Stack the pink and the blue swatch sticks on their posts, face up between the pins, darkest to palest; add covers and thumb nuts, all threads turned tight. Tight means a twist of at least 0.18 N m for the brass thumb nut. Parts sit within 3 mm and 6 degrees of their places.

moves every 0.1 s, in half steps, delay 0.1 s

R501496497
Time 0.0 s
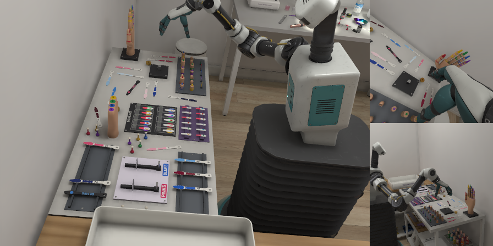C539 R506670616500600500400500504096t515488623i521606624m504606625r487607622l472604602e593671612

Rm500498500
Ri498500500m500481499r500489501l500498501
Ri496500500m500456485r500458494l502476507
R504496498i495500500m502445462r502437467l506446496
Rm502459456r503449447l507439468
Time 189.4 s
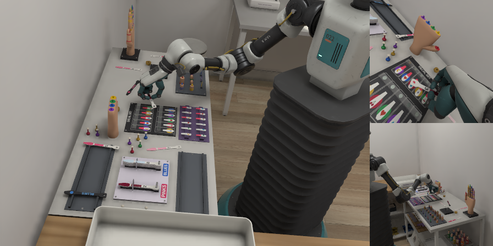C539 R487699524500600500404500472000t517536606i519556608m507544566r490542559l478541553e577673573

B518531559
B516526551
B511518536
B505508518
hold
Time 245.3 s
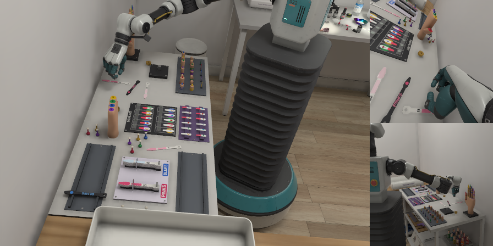C539 R450701568500600501466501406004t518533606i518561608m506544574r490540566l478539559e517639642

R494526540500460500500
R501532517498474501500
R505522502500488500500
hold
hold
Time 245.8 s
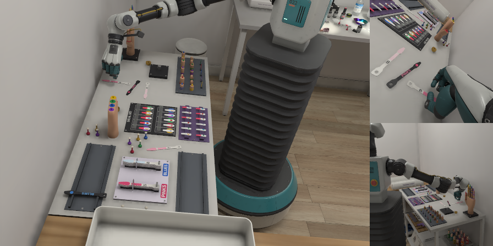C539 R447708576500600500495500400004t518533606i518561608m506544574r490540566l478539559e516642636

hold
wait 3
R503494503
hold
hold
R504496500
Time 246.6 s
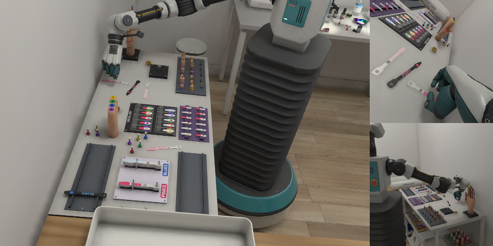C539 R448708577500600500496500400004t518533606i518561608m506544574r490540566l478539559e516642636

hold
R504502500
R503518501500504500500
R503530501
R502532499
R504526498
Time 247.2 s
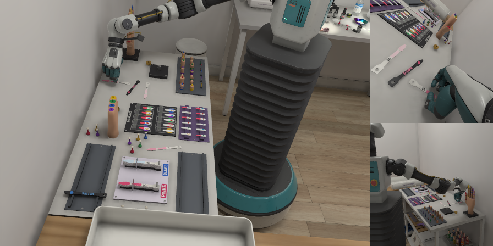C539 R448712577500600500494500400004t518533606i518561608m506544574r490540566l478539559e517644634

R504518498
R504508500
hold
hold
R503500501500502500500t500503500i500497500
Rt500504500i501495500
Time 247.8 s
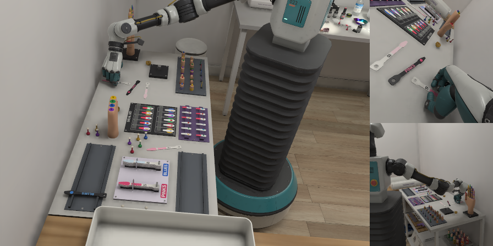C539 R448716576500600500494500400004t518533606i518561608m506544574r490540566l478539559e517647631

Rt500504500
R503498503i500496500
Ri500496501
Rt500498499i500499499m500500499
Rt500500499i500499499m500500497r500500497l501501498
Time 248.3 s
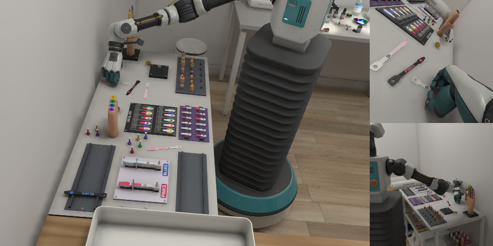C539 R447716576500600500493500400000t517537607i518557608m506544574r490540566l478539559e517647631

Rt500502498i500497498
Ri500497500m500500497r500500497l501500497
Rm500500497r500500497l500500498
Rm500500497l500500498
Rm500500497r500501498l500501498
